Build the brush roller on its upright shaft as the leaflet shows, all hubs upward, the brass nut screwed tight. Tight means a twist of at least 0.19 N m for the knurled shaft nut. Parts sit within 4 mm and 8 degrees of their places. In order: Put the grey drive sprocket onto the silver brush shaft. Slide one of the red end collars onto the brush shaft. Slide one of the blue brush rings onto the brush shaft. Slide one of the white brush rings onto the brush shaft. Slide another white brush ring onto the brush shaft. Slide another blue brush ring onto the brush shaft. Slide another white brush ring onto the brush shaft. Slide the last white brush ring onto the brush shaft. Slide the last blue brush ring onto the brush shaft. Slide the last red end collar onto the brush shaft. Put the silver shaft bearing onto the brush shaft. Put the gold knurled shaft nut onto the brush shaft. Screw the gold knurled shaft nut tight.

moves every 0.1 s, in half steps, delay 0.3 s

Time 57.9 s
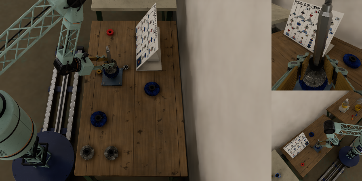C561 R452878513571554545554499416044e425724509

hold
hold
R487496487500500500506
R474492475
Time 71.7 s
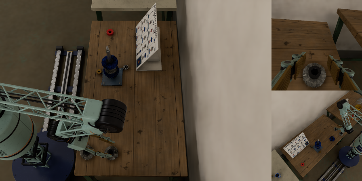C561 R458900372579561488485501401068e474766368

R500538500
R500556500
R498564499497502500500
R497552500
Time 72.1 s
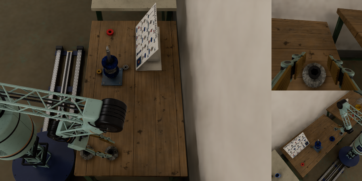C561 R458901372578561488484501401068e474766369

R499534502
R498514499502500501500
hold
hold
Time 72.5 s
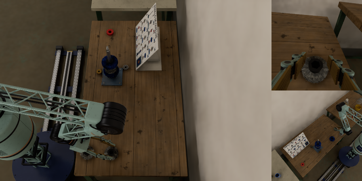C561 R458913372579560487484499401068e474778371

R499498502499500502467
R500500500
hold
hold
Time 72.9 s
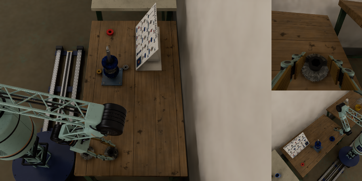C561 R458915372579561487484500401068e473780370

hold
hold
hold
hold
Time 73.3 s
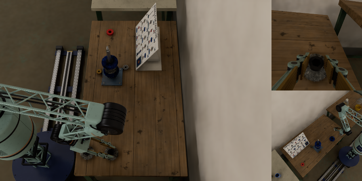C561 R458915372578561487484499401045e473779371

R502484504
R503466510500498500500
R508446526500496500500
R516434545500492500500
R522430567500488500500
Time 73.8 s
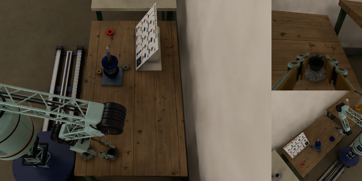C561 R458914372578561487484500401044e474779372

R525432579500486500500
R529438588501486498500
R529440590501486498500
R528440592500484497500
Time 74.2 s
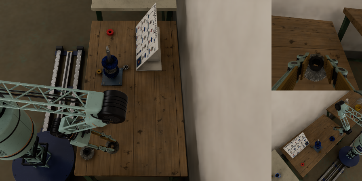C561 R460901381578562491489500401044e476764382

R526442591498482499500
R523442591500482500500
R523442591503482500500
R522440590503482500500
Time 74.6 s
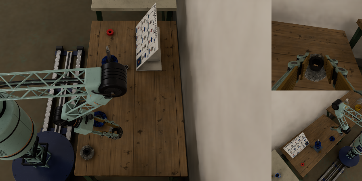C561 R466888400579561499499500400044e475746405

R519440590500482500500
R516438591500480500500
R513436591500482500500
R512436590502482501500
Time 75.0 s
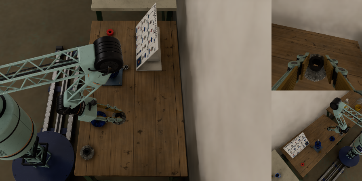C561 R471876419579561509512500401044e470727423

R506436590502482501500
R503434588502480501500
R500434588503480500500
R496432588503480500500
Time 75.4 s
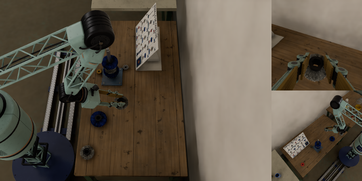C561 R474863439577561518524499403044e461706438

R490432588500480500500
R484432586500482500500
R480434585502482501500
R477436586503482500500
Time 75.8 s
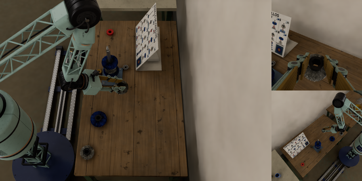C561 R474849457574561529537499407044e449686447

R470436585503482500500
R463440588501482498500
R459446587500482500500
R453452587502484501500
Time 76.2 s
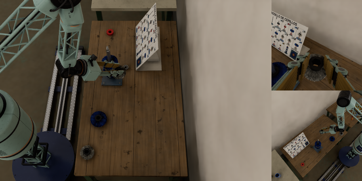C561 R471835476570561537548499412044e433668455

R449460587502486501500
R451476586503488500500
R459492582503490500500
R474506563
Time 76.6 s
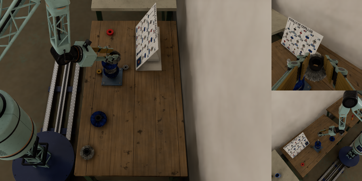C561 R462824494565561545557499418044e417654463

R487512543500496500500
R497508520
hold
hold
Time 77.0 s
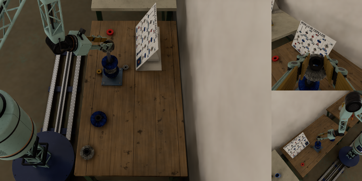C561 R453821511562561549562500422044e406652474

hold
hold
R500514500
R500530500
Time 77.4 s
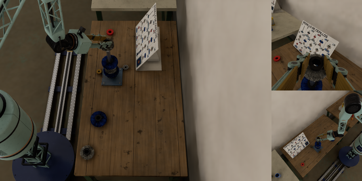C561 R453822513562561550563500422044e406653476

R502544501
R500546500
R498538499
R500530500
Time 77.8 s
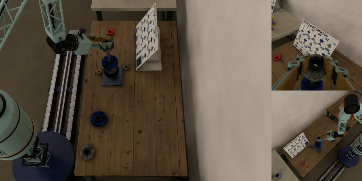C561 R453825513562561550563500422044e408656477

R500524500
R500524500500502500500
R500528500
R498534499
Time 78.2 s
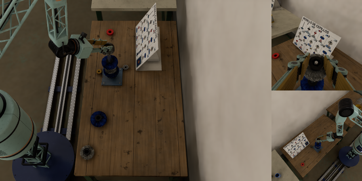C561 R453833513562561550563500422044e413665482

R500550500
R500564500
R498574499500500500500
R498572499
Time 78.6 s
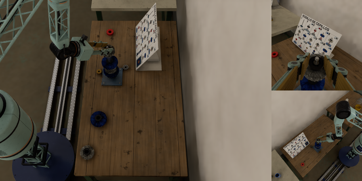C561 R453839513562561549562500422044e416672485

R500562500
R500548500
R498530499
R498518499499500502517
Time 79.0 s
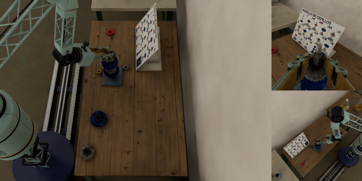C561 R453854513562560550563500422044e424689492

R500508500
hold
hold
hold
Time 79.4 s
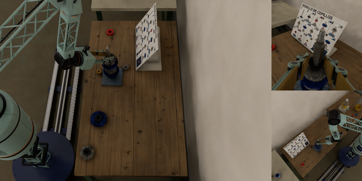C561 R453861513562561550563500422044e426697494

hold
hold
hold
R487496487500500500506
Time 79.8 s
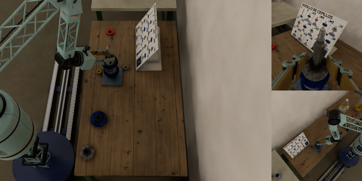C561 R453862513562561549563500422062e426697494

R475490470
R473488446501498498500
R479494429500494500500
R496510414500492500500
R511522407502492501500
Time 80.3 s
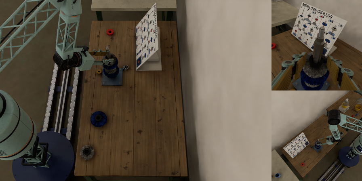C561 R450861511562561549562500422068e427697494

R522532406
R524536407502494501500
R519538406
R516542404502496501500
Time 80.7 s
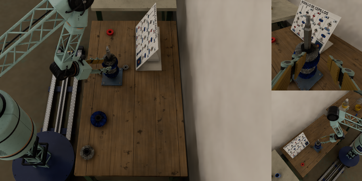C561 R448862494560562551565499424068e441703479

R510542402502496501500
R504544400
R500544399
R495542398502500501500
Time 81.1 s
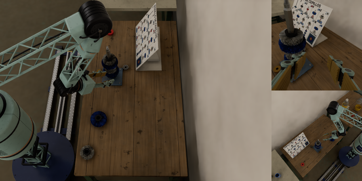C561 R453869474559562552567499426068e460716452

R488540397502502501500
R484538399500502503500
R479536403500502503500
R476532406499504502500
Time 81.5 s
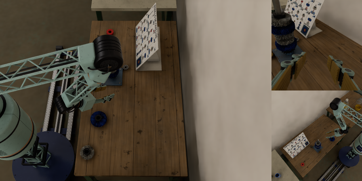C561 R453878453558562553567499426068e472731419

R474530409500504500500
R471528412502504501500
R470526411500506503500
R467524414500506503500
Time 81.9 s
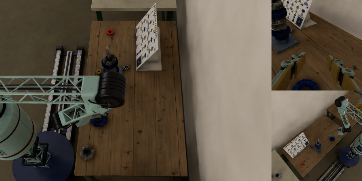C561 R448886432560562551565499424068e475744384

R465522418499506502500
R464520419499506502500
R461516422500506503500
R460514421500506503500
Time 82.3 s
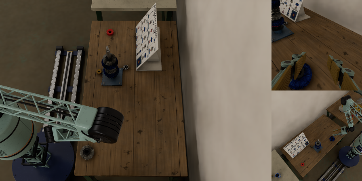C561 R442891414562562548562500421068e470755349

R461514422500506503500
R460514427500506503500
R459512428500508503500
R458510427499508502500
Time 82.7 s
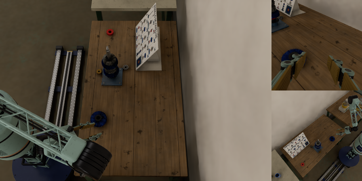C561 R434895397564562545558500418068e456763317

R458510430499508502500
R467512442
R477512457500502503500
R490508477
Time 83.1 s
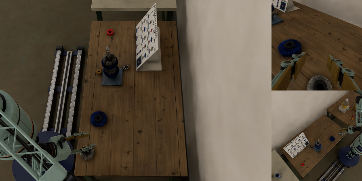C561 R425898382567562541553499415068e436768288

R497504490
hold
hold
R500516500
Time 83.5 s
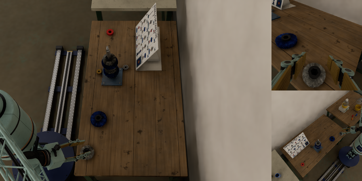C561 R420900372568562539550500413068e420768273

R500536500
R500556500
R500564500500502500500
R500552500
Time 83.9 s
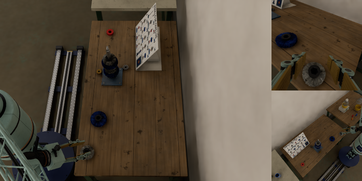C561 R420901372567563539550500414068e421768273

R500534500
hold
R500504500
hold
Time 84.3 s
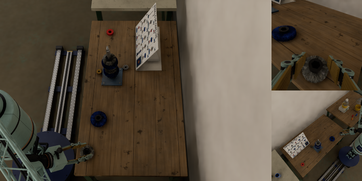C561 R420913372568562539550500413068e420780273

R500500500499500502467
hold
R500500500500500500500
hold
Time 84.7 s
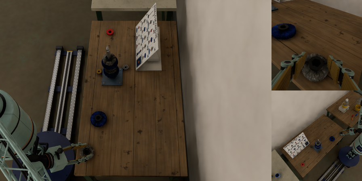C561 R420915372568563539550500413068e420782274

hold
hold
hold
hold
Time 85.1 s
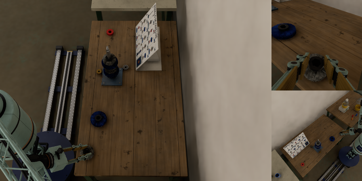C561 R420915372567563539550500413045e420781274

R503484502
R508468506500498500500
R521450521
R535440540500496500500
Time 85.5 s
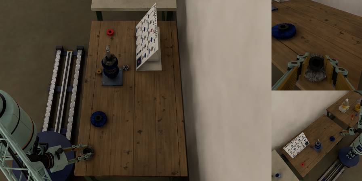C561 R420915372567563539550500413044e420781274

R550442553500494500500
R555450560501494498500
R557456564501494496500
R554456567501494496500
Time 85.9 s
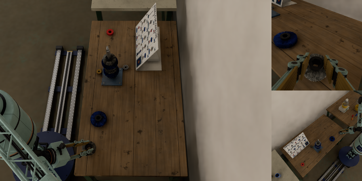C561 R425904378565564540552500415044e430771283

R554458567500496497500
R555458570500496497500
R554456571500496497500
R554452574500496497500
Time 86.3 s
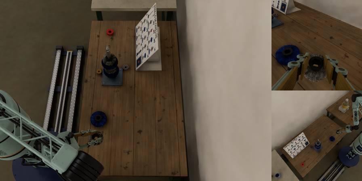C561 R437894391563564544556501417044e452756309

R555450580501496498500
R552448583501496498500
R548446582500496497500
R545444583
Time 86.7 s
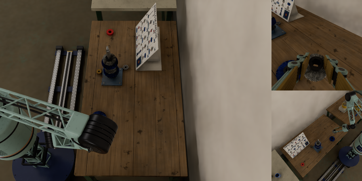C561 R449885407562564546559500419044e466741340

R542442583500498497500
R538440585
R534440584501498498500
R530438586500498500500
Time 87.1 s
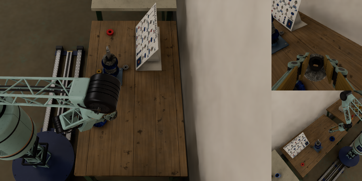C561 R459873424561564548561501421044e470722373

R525436585
R520434586
R515434585500500497500
R510432586
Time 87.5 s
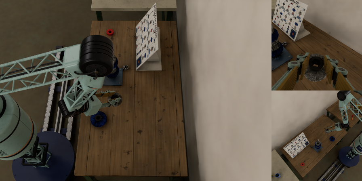C561 R466860442560564549563501422044e465702400

R503432588
R497432586
R491432587
R483434588
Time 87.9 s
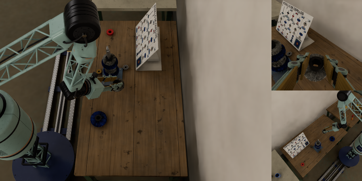C561 R469846460560563549563500422044e453682424

R476436587501502498500
R470440585501504498500
R463444588
R457452588498504499500
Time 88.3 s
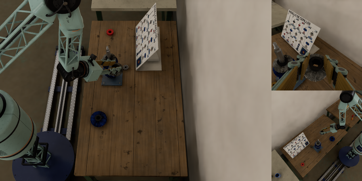C561 R467832479560563549563500422044e436664443

R453464590
R457480588501504498500
R469496580
R484508561
